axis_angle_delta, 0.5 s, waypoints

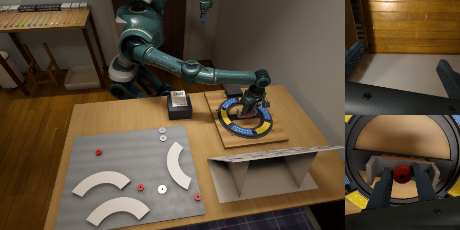R 619 -409 64, 0 0 -100, -84 -53 0, 32. L 389 150 266, 0 0 -100, 0 100 0, 110. Base. Camera 277 -1088 792, -3 65 -76, 100 6 1

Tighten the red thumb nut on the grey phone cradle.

right position: 0.0 0.0 0.0; rotation: 0.00 0.00 1.00 65.7
base: 0.0 0.0 0.0
